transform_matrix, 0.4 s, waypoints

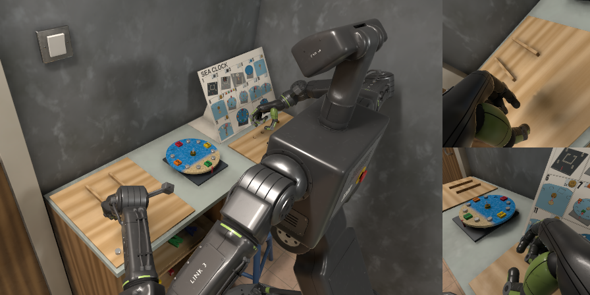R 374 -345 96, -20 61 -76, 91 40 9, 13, tips 17 27 107, 17 67 108, 6 43 74, -10 40 66, -21 39 60. L 399 291 73, 1 -1 -100, -95 30 -1, 15, tips 15 -25 124, 15 -68 125, 7 -44 74, -10 -40 66, -21 -39 60. Base. Camera -163 679 864, 45 -65 -61, -77 -63 9
right matrix: -0.360 0.912 -0.196 0.374 0.681 0.400 0.614 -0.345 0.638 0.087 -0.765 0.096; gripper: 0.013; thumb: 0.017 0.027 0.107; index: 0.017 0.067 0.108; middle: 0.006 0.043 0.074; ring: -0.010 0.040 0.066; little: -0.021 0.039 0.060
left matrix: -0.299 -0.954 0.011 0.399 -0.954 0.299 -0.008 0.291 0.005 -0.013 -1.000 0.073; gripper: 0.015; thumb: 0.015 -0.025 0.124; index: 0.015 -0.068 0.125; middle: 0.007 -0.044 0.074; ring: -0.010 -0.040 0.066; little: -0.021 -0.039 0.060
base: 0.000 0.000 0.000

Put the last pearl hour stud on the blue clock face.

right matrix: -0.359 0.911 -0.202 0.374 0.679 0.404 0.613 -0.345 0.640 0.083 -0.763 0.096; gripper: 0.014; index: 0.018 0.067 0.108; middle: 0.006 0.044 0.074
left matrix: -0.260 -0.966 0.000 0.375 -0.966 0.260 -0.005 0.344 0.004 -0.001 -1.000 0.046; index: 0.015 -0.067 0.125; ring: -0.010 -0.041 0.065
